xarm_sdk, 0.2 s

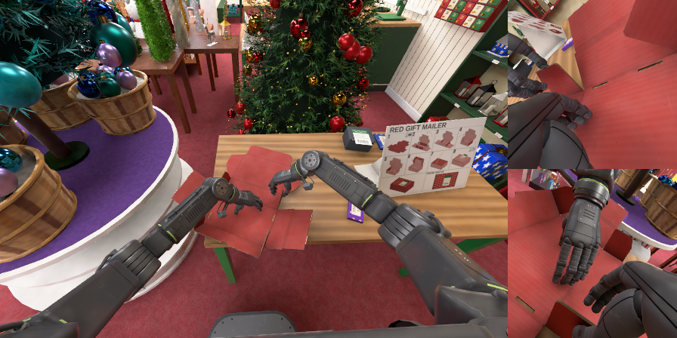R 539 -122 72, -14 3 -99, 35 94 -2, 24, tips 13 21 105, 17 58 106, 4 57 105, -10 58 102, -23 60 91. L 500 0 14, 1 -3 -100, -16 99 -3, 81, tips 12 8 103, 18 -89 104, 3 -90 106, -11 -90 102, -23 -88 86. Base. Head -3 49. Camera 131 -4 687, 66 -3 -75, -5 -100 0
right.set_servo_cartesian([538.6, -122.1, 72.2, -179.0, -8.3, 159.2])
right.set_gripper_position(253)
right.move_thumb(13.1, 20.8, 104.5)
right.move_index(17.3, 57.7, 105.8)
right.move_middle(3.5, 57.2, 105.1)
right.move_ring(-10.2, 57.8, 102.1)
right.move_little(-22.8, 60.0, 91.3)
left.set_servo_cartesian([500.2, 0.2, 13.5, -178.3, 0.3, -170.8])
left.set_gripper_position(850)
left.move_thumb(11.8, 7.8, 103.0)
left.move_index(18.1, -89.0, 103.9)
left.move_middle(3.4, -89.6, 105.6)
left.move_ring(-10.6, -90.0, 102.3)
left.move_little(-23.3, -87.9, 85.7)
base.move(0.0, 0.0, 0.0)
head.move(-2.8, 48.7)

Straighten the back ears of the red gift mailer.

right.set_servo_cartesian([543.0, -125.7, 69.0, -178.5, -20.4, 157.0])
right.set_gripper_position(256)
right.move_thumb(13.1, 20.3, 104.5)
right.move_middle(3.6, 57.3, 104.9)
right.move_ring(-10.2, 57.8, 101.6)
right.move_little(-22.8, 60.1, 91.3)
left.set_servo_cartesian([500.2, -0.3, 10.7, -178.1, 0.3, -170.9])
left.move_thumb(9.7, 5.1, 103.2)
left.move_index(18.3, -89.4, 104.1)
left.move_middle(3.4, -90.2, 104.8)
left.move_ring(-10.5, -89.9, 102.3)
left.move_little(-23.2, -88.0, 85.7)
